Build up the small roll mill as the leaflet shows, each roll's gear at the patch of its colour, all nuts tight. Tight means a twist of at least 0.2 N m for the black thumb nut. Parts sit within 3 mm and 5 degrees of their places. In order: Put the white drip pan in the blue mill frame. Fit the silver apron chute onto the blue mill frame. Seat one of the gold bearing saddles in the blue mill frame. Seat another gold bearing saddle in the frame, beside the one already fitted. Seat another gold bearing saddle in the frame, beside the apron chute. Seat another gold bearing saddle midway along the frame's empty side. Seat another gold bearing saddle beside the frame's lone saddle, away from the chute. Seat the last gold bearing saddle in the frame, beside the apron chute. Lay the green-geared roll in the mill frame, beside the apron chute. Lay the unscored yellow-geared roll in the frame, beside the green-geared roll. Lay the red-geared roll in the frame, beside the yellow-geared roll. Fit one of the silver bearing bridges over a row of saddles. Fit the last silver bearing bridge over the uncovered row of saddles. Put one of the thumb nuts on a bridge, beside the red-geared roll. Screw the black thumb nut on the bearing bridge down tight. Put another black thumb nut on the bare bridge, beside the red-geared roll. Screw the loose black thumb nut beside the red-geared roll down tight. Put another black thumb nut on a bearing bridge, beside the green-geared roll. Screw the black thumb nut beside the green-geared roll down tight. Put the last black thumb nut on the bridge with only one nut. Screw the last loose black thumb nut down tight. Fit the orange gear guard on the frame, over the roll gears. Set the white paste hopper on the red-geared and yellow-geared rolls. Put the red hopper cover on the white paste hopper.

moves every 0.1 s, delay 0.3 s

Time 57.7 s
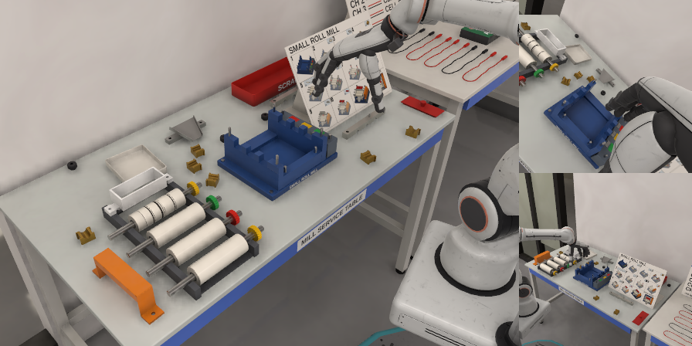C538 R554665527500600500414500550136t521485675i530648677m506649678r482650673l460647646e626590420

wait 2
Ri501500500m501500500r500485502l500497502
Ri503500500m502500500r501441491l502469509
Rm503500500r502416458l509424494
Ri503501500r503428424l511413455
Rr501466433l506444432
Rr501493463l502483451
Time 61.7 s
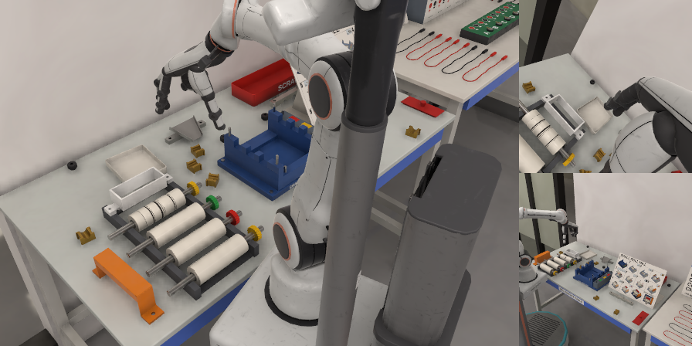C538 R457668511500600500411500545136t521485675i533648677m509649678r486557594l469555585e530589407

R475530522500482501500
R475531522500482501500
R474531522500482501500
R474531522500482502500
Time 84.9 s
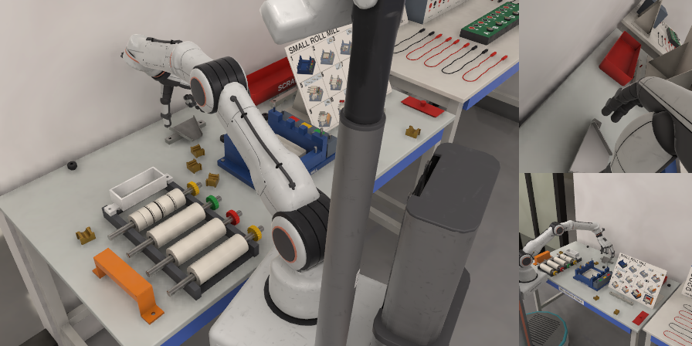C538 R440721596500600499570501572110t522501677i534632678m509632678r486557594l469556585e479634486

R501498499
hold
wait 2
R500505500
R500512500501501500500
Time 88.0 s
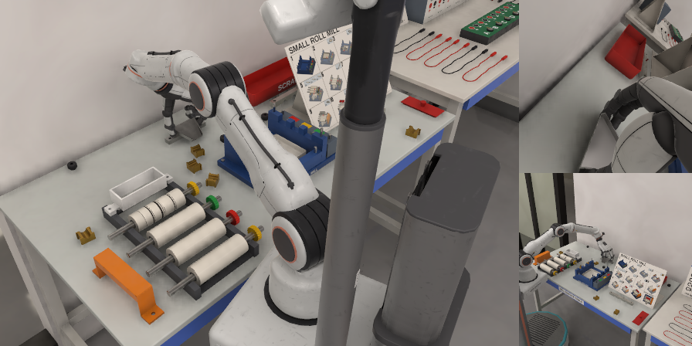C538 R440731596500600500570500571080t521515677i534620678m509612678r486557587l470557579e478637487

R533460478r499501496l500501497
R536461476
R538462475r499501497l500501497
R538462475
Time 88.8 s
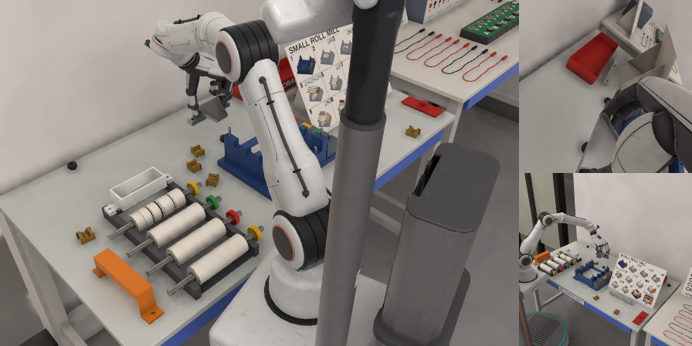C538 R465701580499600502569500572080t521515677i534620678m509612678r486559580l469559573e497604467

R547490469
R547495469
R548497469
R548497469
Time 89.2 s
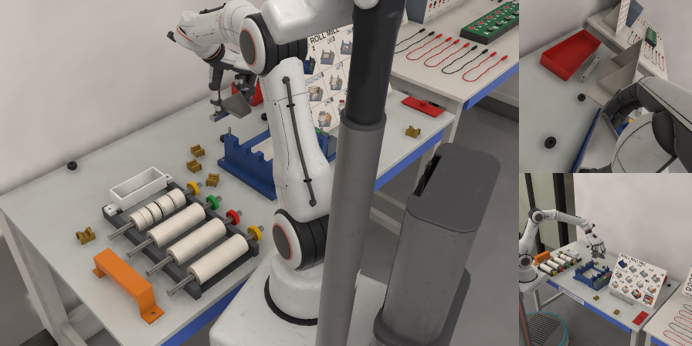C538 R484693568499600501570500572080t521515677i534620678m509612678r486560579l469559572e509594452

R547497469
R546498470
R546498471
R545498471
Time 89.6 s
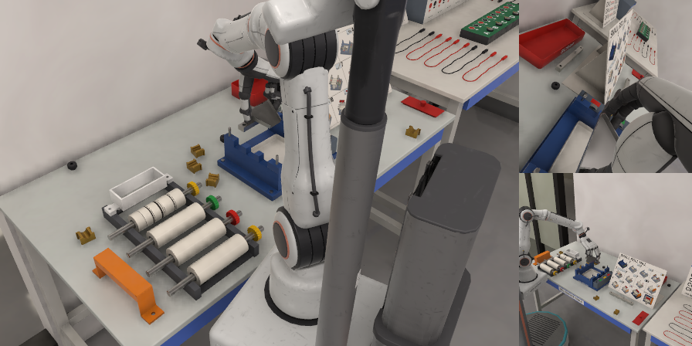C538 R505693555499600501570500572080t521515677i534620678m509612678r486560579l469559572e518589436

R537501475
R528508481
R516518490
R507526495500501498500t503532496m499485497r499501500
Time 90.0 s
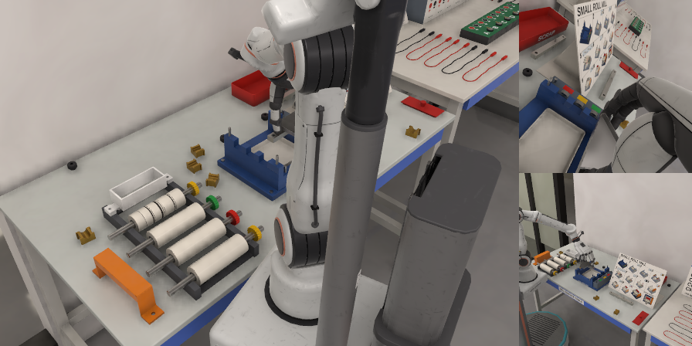C538 R524693543499600501570500572080t521515677i534620678m509612678r486560579l469559572e524587422

R502526498
R500520499
R499509500500500500500
hold
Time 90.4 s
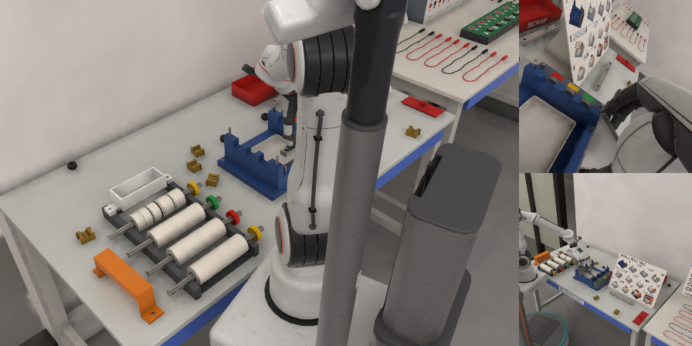C538 R529704540500600501570499571080t521515677i533620678m508612678r485561579l469559572e523587424

R500498500
hold
hold
hold
hold
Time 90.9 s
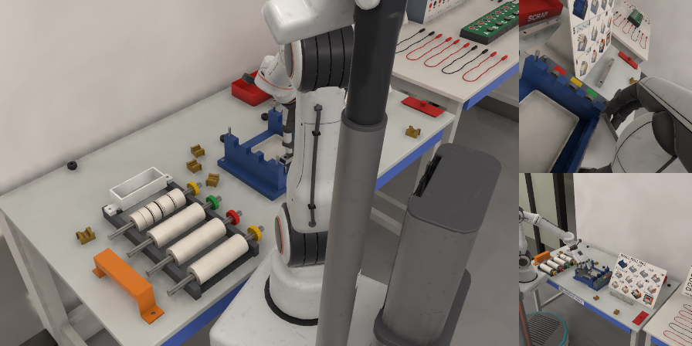C538 R529707540500600501570499571080t521515677i533620678m508612678r485561579l469559572e523587426

R499498500
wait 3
R499504499499500498500
R499509499499499496500
R499510499499499497500
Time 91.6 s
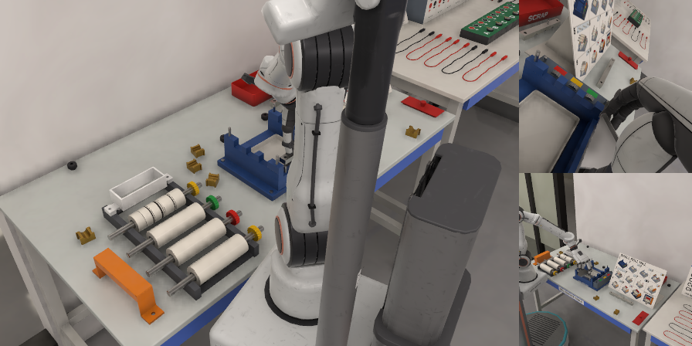C538 R529707540500600501570499571080t521515677i533620678m508612678r485561579l469559572e523587426

R500509499499500499500
R500507499
R500505499
hold
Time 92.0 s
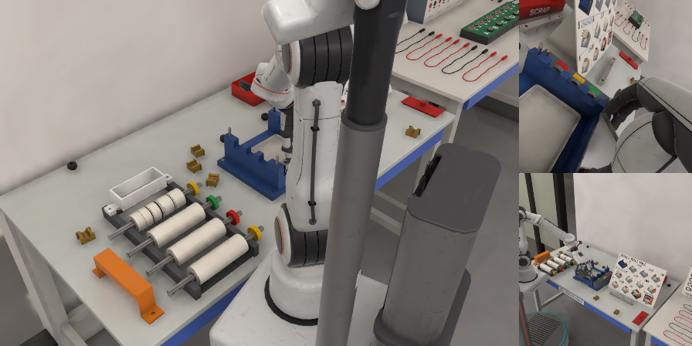C538 R529711540504600499570498572080t522515677i533620678m508611678r485561579l469559572e522588430

R500498500
hold
hold
R500501500
R500505500t501524497i499488499m500489498
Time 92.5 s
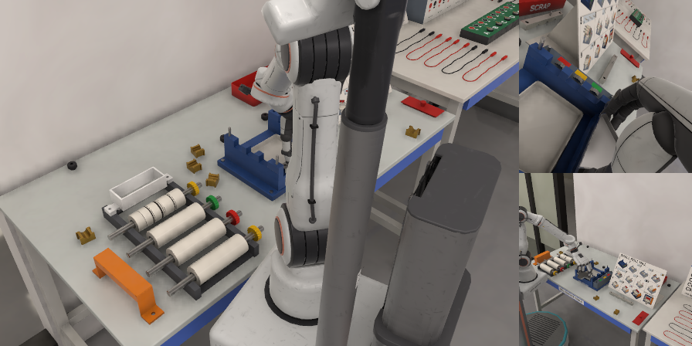C538 R529713540504600499570498572080t522515677i533620678m508611678r485561579l469559572e522588431

R500506499t500508500i500496500m500496500
R500504499t500499500i500501500m500501500
Rt500499500i500501500m500501500
Rt500498500i500502500m500502499
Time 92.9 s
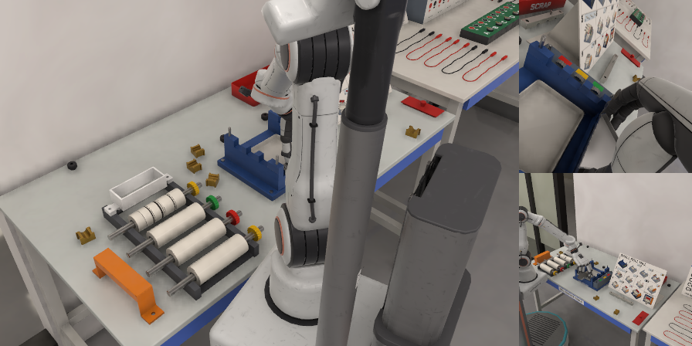C538 R529716540504600499570498572080t522514677i533620678m508612678r485561579l469559572e522588433

R499500499t500498500i500502500m500502500
Rt501497500i500503500m500503500
R500499499t501496500m500502500
R500491499t501495500i500501500
R499480499t500499500i500497500m501497500r501496514l501496513
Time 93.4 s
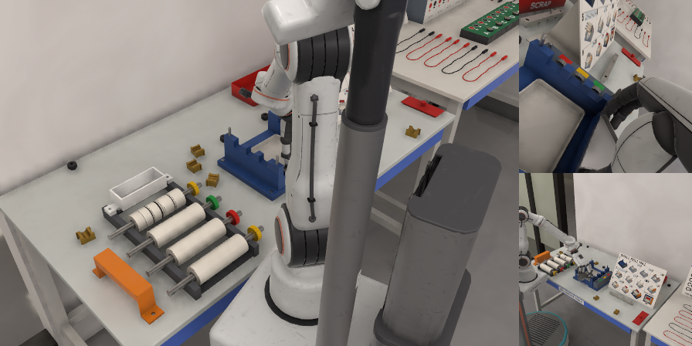C538 R529716540504600499570498572085t521513677i533623678m508615678r485561579l469559572e521588433

R498468500t499500500i500491500m501491500
R496462500500502500500t499500500i501500500m500488500
R489468499500506500500i500503500m500488500l500500503
R480479498500509500500t500501500i500499500m500497500
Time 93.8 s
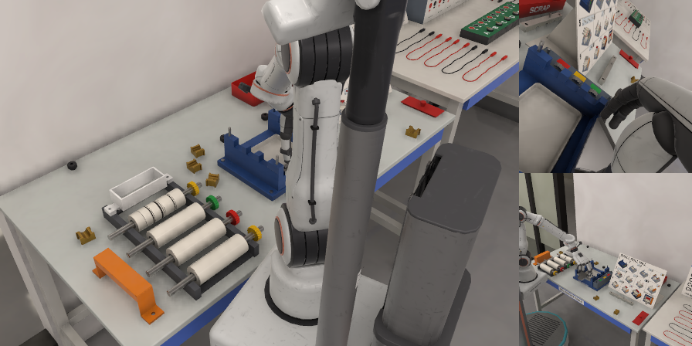C538 R528708540504600499570498572085t522510677i533621678m509613678r486557590l470555582e522588428

R471490497499513500500t500509500i500492500m500500499r500501499l501500499
R465497497499516500500t500502500i500498500m500497500r500500501l501500500
R461503497500517500500t500505500i500497500m500495500
R460506496500518500500t500508500i500493500
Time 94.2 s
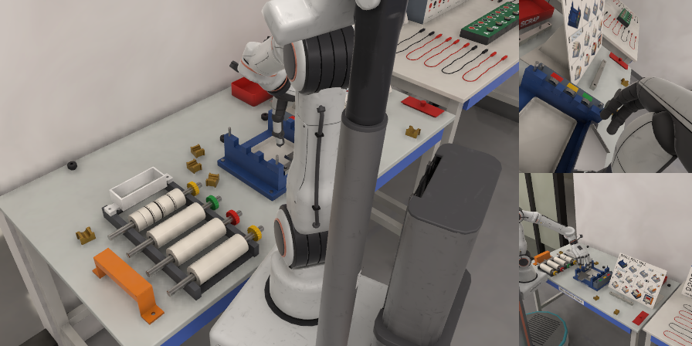C538 R520698539504600500579497561078t521512677i534619678m509604678r486557593l469555585e522588426

R460508496500518500500t500512500i500488500m500496500
R460508497499518501500t500512500i500488500
R461508497499518501500t500512500i500488500
R461508496500518501500t500506500i500498500
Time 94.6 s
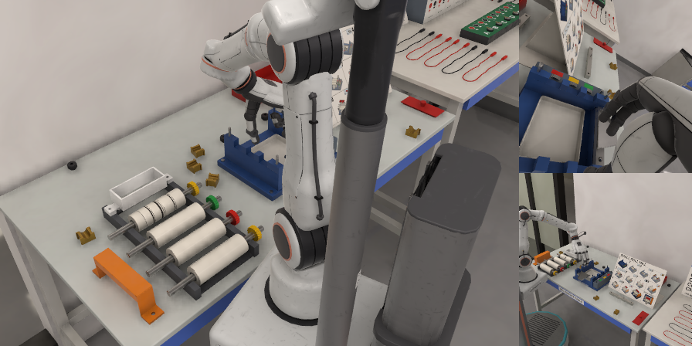C538 R503699537504600500592496538062t521522677i534611678m509599678r486557594l470555585e515589439

R461508496500518501500t501511498i499495499m500494498r499501497l500501498
R461508496500517501500t500501500i500497500m500501500r499500500l500501500
R463510496500517501500t500502500i500498500m500499500l500500501
R466512497500516501500t500511498i500494499m500497499r500500498l500500499
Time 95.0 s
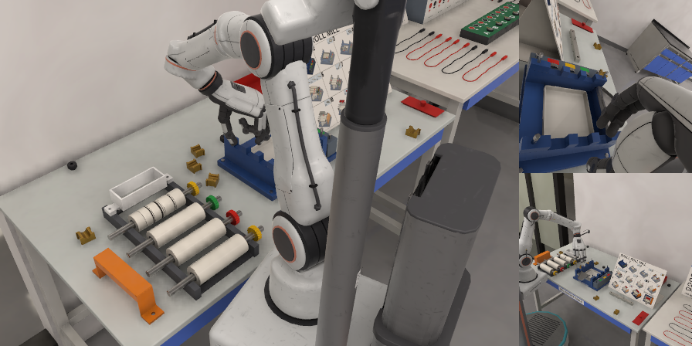C538 R486702536504600500599496511045t522533677i533602678m509596678r486557594l470555584e504594451

R472521497500513501500t500501500i500498500m500501500r500501500l500499500
R478530498500510501500t500506499i500496500m500499500r500500499l500500499
R485535498500507501500t499495501i500501501m500504501r500500502l501500501
R490534498500505501500
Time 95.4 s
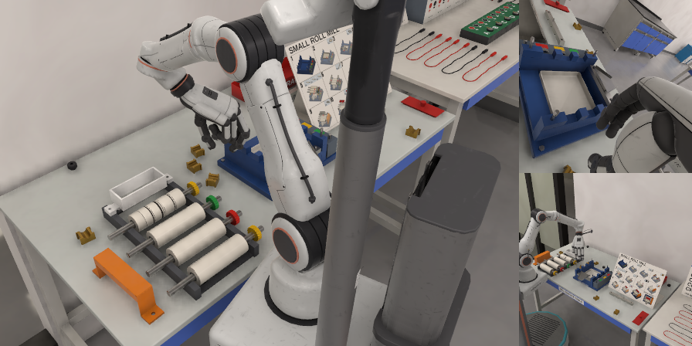C538 R471708535504600500599496488032t522541675i533596677m509593677r486557592l469556583e493602460

R494529499500503501500
R496520499500502501500
R498510499
hold
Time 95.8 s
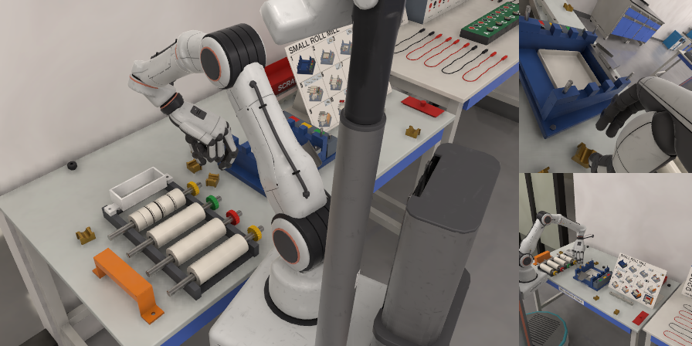C538 R466723534505600499598495479039t521537676i533597678m509597678r486557594l470556584e487609467

hold
hold
hold
R502507499
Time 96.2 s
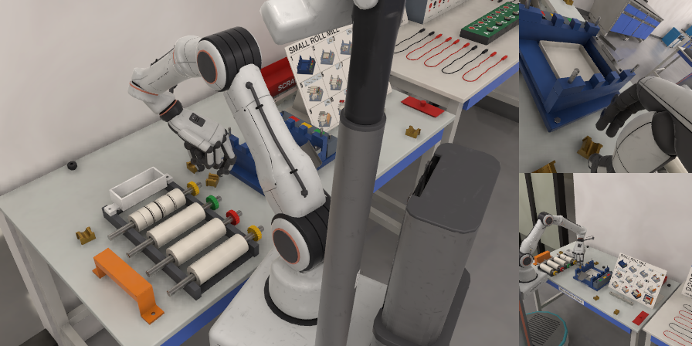C538 R465725534504600499598496478039t521536676i533597678m509597678r486557594l470556584e486610468

R503515499
R502520499
R501519499
R501516499
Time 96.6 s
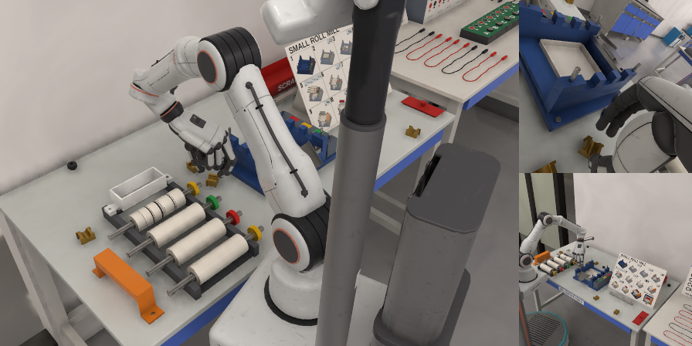C538 R466729534504600499598496478039t521536676i533597678m509597678r486557594l470556584e486611469

R501510500
R501505499
Rt501498501
hold
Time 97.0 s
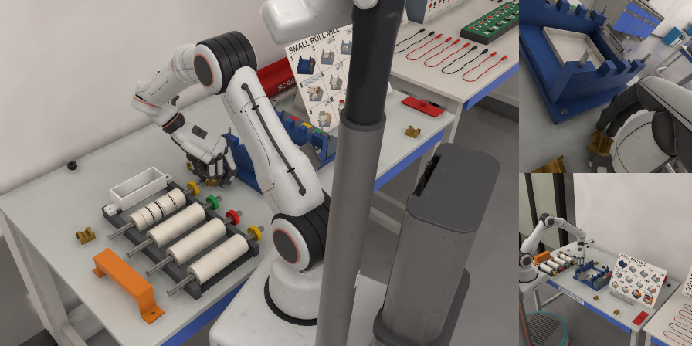C538 R465735534503600499598497478038t521537676i533597678m509597678r486557594l470556584e484613471

Rt501497501
Rt501500501i500497500m500498500
R502503499t501500500i500498500m500499500
Rt501505499i500496499m500497499r500500497l500500498
R502502499t501511498i500494499m500495499r500500496l500500496
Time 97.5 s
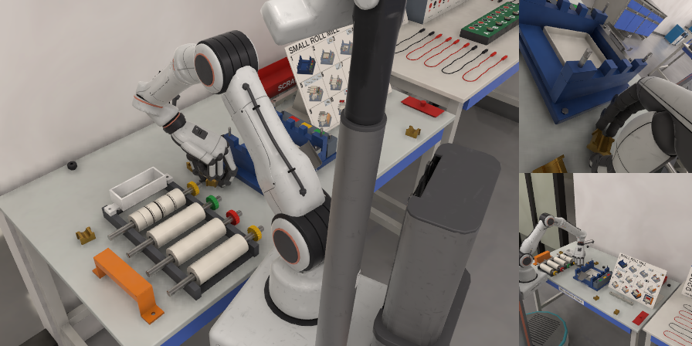C538 R465735534502600500598498478038t521538676i533597678m509597678r486557594l470556584e484613471

Rt502517496i499492498m500493498r500500496l501500496
R502502499m500494498r500500496l501501496
Rt501512497i499494498m500495498r500500496l501501496
Rr500501496
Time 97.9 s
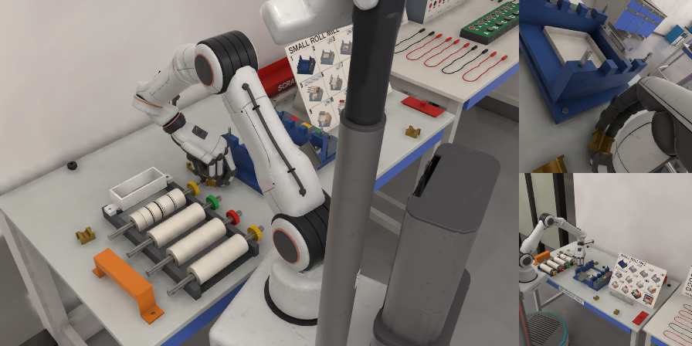C538 R465735534503600500598497479026t521544675i533591677m509592677r486557590l470556581e484613471

R502500499r500501496l500501497
R502493499t502512497i500494499m499495499r500501496l500501497
R502482501r500501496l500501497
R505467504500498500500i499493499r500501496l500501497
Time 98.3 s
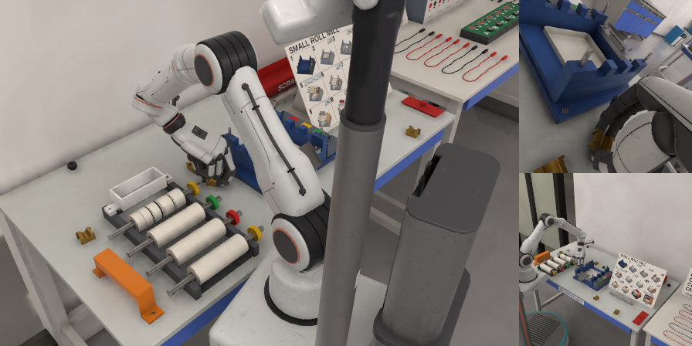C538 R465735534503600499598497478025t521545675i533590677m509591676r486557585l470557577e484613471

R508456507500495500500t501513497i499492498m500494498
R511450510500494500500r499502498l500501498
R514451512500493499500
R519456517500490499500
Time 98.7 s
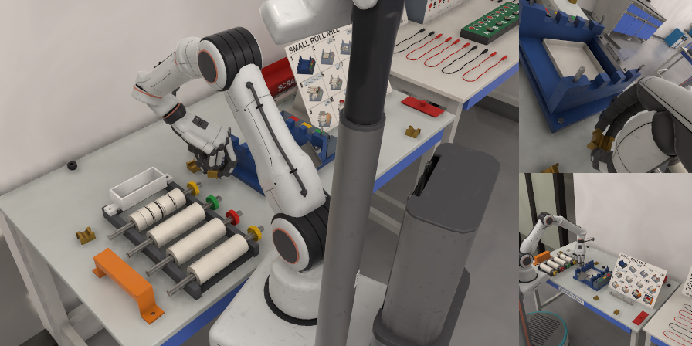C538 R467723536503600499598497482024t521545675i533590678m509591677r486558581l469559573e488608467

R525460522500486500500t502514496i499492498m500493498r500502499
R530470526500484500500
R533479529500482499500
R533489529500482499500
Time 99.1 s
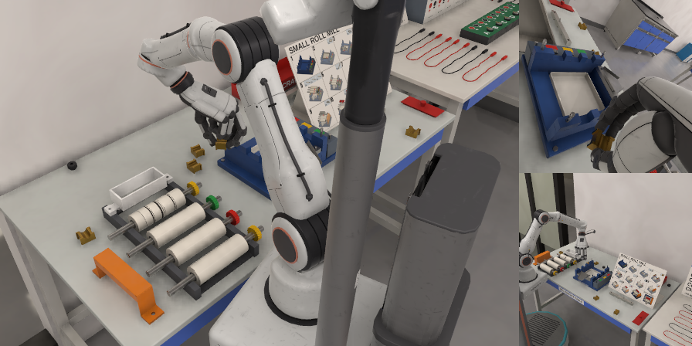C538 R475704543503600499600497497024t521545675i534590678m509591677r486560580l469559572e496601461

R533495530501481499500
R534498530502481500500
R533500529501482500500
R533499529501482500500
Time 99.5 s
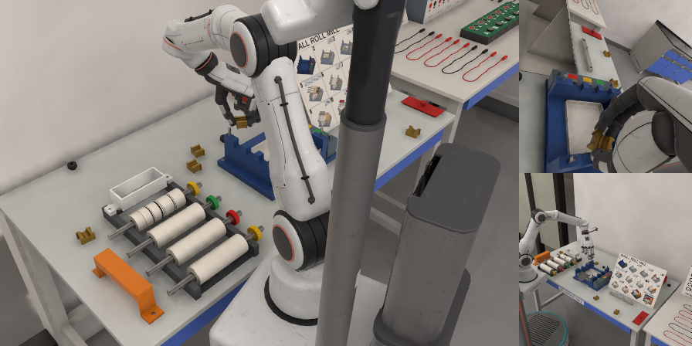C538 R490698557503600499597497525024t522545676i534590678m509590677r486561579l469559572e504598459

R533500530502482500500
R533500529502482500500
R531501527502483500500
R526507523502486500500
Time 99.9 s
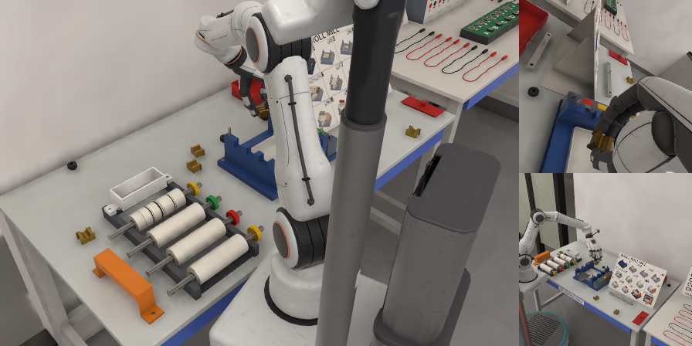C538 R504698570502600499586498551024t522545676i534590678m509590677r486561579l469559572e510597459

R519513518502489500500
R512517511502493500500
R507517505502496500500
R502510501
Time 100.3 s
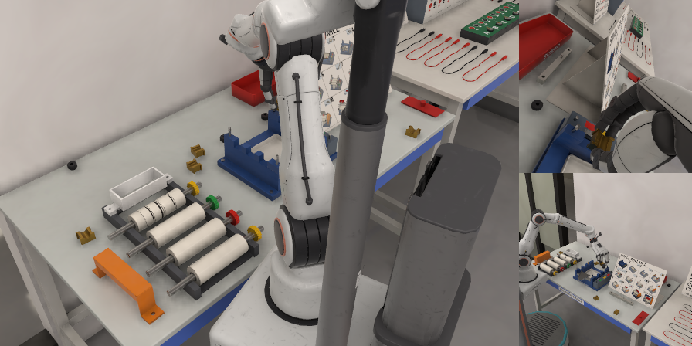C538 R515702581502600500573499568024t522545676i534590678m509590677r486561579l469559572e515597461

hold
hold
hold
hold
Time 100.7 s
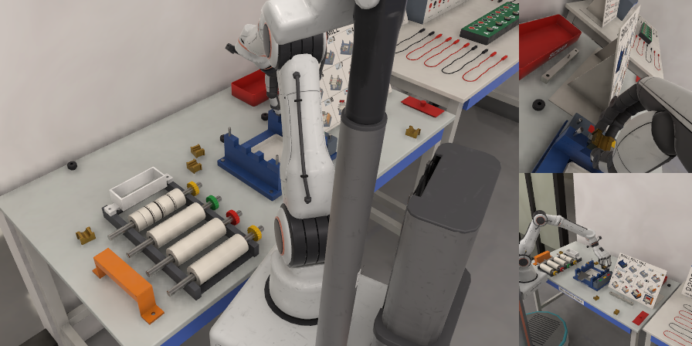C538 R517706583502600501570498571024t522545676i534590678m509590677r486561579l469559572e515598463

R500505499501500501500
R501511498
R501512498500501501500
R500507499
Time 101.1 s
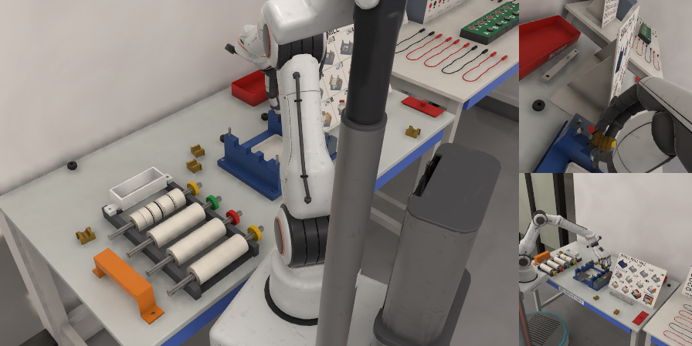C538 R517707583502600502570497571024t522545676i534590678m509590677r486561579l469559572e515598463

R500503499
R500500499
hold
hold
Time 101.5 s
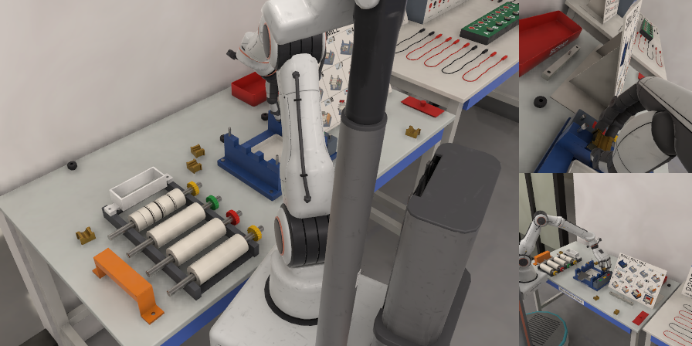C538 R517712582501600502571498570024t522545676i534590678m509590677r486561579l469559572e515599465

R500502499
R500506499t501511497i499494498m499495498
R500507499t500504499i500498499m500498499
R500506499t500499500i500501500m500501500
Rt500499500i500501500
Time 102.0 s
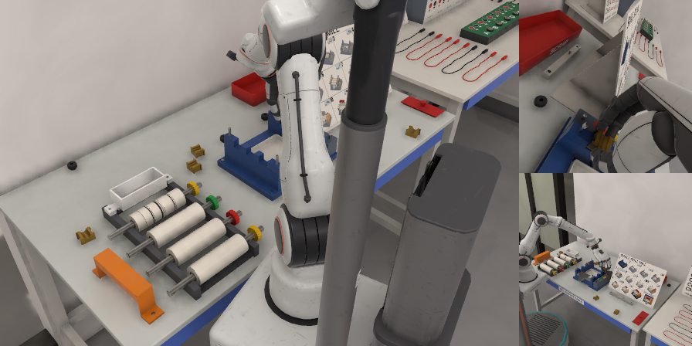C538 R517713582501600502571498570024t522545676i534590678m509590677r486561579l469559572e515599466

Rt500498500i500502500m500502500
Rt500498500i500503500m500503500
Ri500502500
Rt500498500i500502500r500498503l501498503
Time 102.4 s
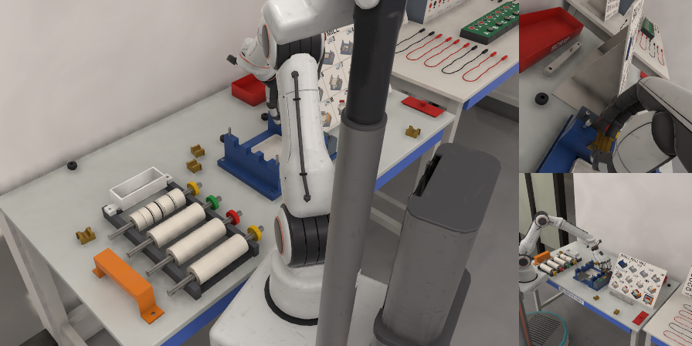C538 R517715583501600502571498570028t521543676i534592678m509592677r486561579l469559572e515600466

Rt500497500r500499505l500498505
R500494499t500495500i500503500m500502500r500495507l501496506
R500484499t500496501r500498508l501498507
R505476497t500497501m500502501r500500506l501500505
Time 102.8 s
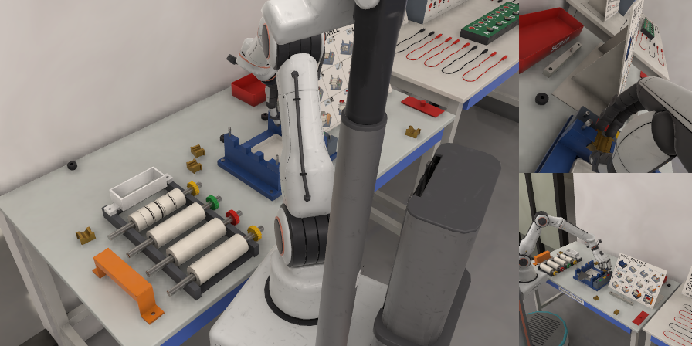C538 R517715583501600502571498570033t521540676i534594678m509595677r486560582l469557575e515600466

R512474495500501500500r500500506l501500505
R523479492500502500500r500500503
R535486487500503500500r500500503l500500502
R545491483500504500500r500500502l500500501
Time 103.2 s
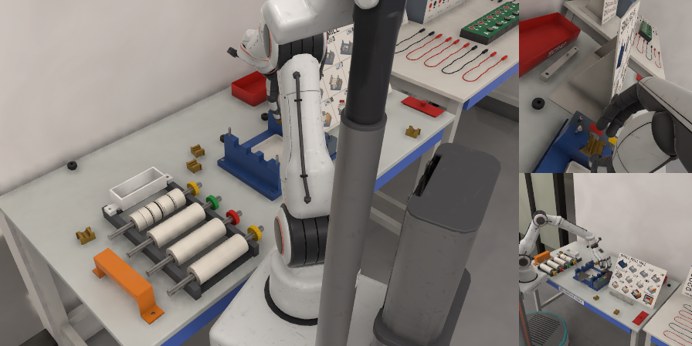C538 R520707582501600502571498570040t521536677i534597678m509597678r486558591l470556582e516597462

R550491482500505500500l500500501
R551492483500505499500
R552494482500505499500
R548503483500505499500
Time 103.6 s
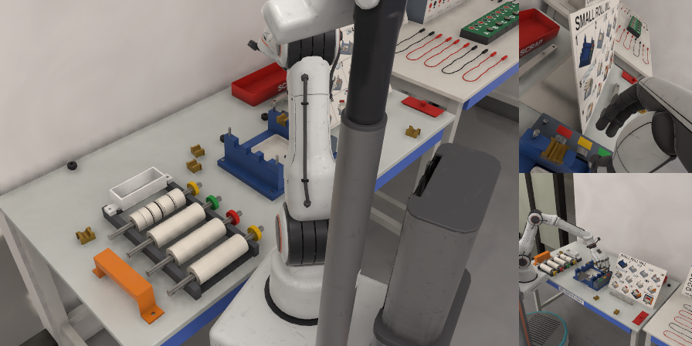C538 R538702576501600502575498566040t521536677i534597678m509597678r486557594l470555584e522594455

R546514484500505499500
R543525485500505498500
R540532486500504498500
R536537486500504499500
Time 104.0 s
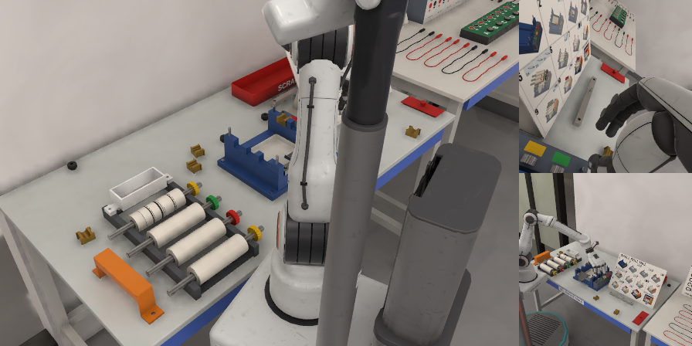C538 R560703568501600502580498561040t521536677i534597678m509597678r486557594l470555584e527592451

R531535488500503499500
R524530491500503499500
R516522494
R508513497
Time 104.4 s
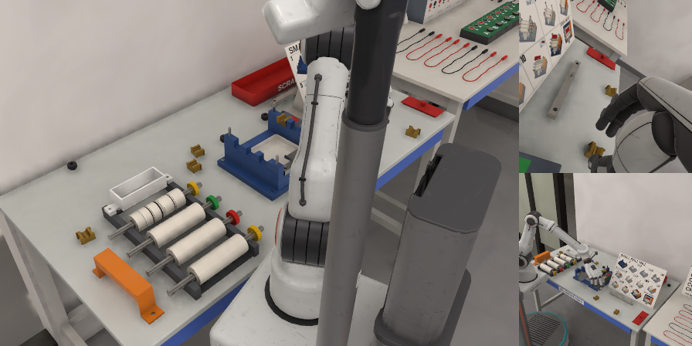C538 R576718563501600501583498556040t521536677i534597678m509597678r486557594l470555584e532595457

R502506498
hold
hold
hold
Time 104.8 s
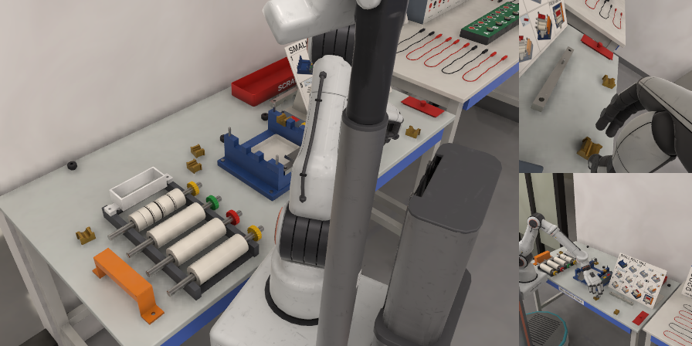C538 R581725561502600501584498555040t521536677i534597678m509597678r486557594l470555584e534597460

R500506500501500499500
R499513499
R499519499
R499519499
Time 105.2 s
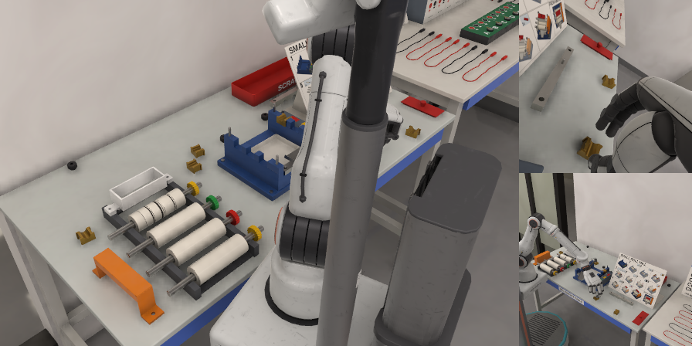C538 R581726561503600502584497555040t521536677i534597678m509597678r486557594l470555584e534597461

R499516499
R499510499
R500505499
R500503498500501499500t501500500
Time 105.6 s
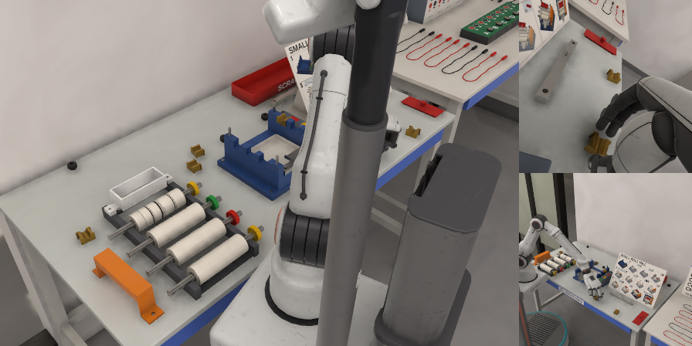C538 R581734561503600502584497555040t521536677i534597678m509597678r486557594l470555584e535599465

hold
hold
R500502499t501503500i500498500m500496499
R500501499t500502500i500499500m500498499
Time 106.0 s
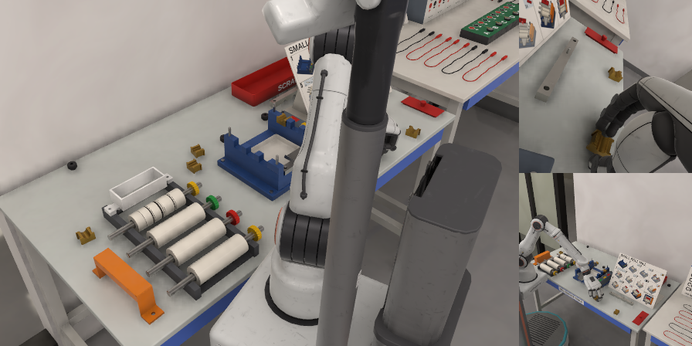C538 R581735561503600502584496554040t521536677i534597678m509597678r486557594l470555584e535600466

Rt501508499i499497500m499496499r500500497l501501498
Rt501515497i499494499m499494498r500500496l501501496
Rt502519496i499493499m499492498r500500496
Rt501514496i500493498m500493498r500500496l501501496
Rt501512497i500494499m500493499r500500496l501501497
